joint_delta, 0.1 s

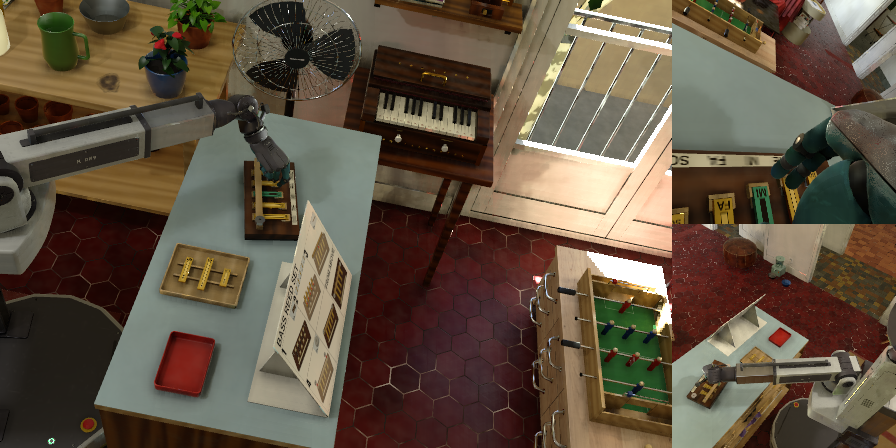R joints -30 85 155 -36 -72 74, 702 255 92, 0 1 -100, 80 -60 -1, 37, tips 15 21 122, 24 73 123, 6 74 123, -8 32 78, -18 32 70. Torso joints 692. Base. Camera 588 -1172 1584, 14 64 -75, 99 -5 14

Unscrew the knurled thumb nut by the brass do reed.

R512500515479369672501t500500500i500500500r500499499l500500500 B500500500
